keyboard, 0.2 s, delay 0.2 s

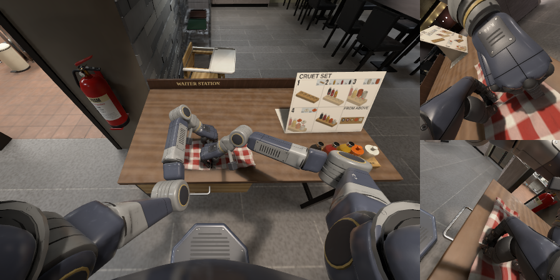R -4 635 314, 0 100 0, -100 0 6, 0, tips 15 35 125, 24 48 125, 7 49 125, -10 43 55, -22 42 51. L -3 636 420, 0 100 0, -100 0 -7, 0, tips 18 -37 124, 26 -51 125, 8 -52 125, -10 -43 56, -22 -42 51. Base. Head 0 54. Camera 1452, 0 81 58, 100 0 0

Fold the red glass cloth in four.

R> r16 L> r16 thumb 0 -1 0 index -1 1 0
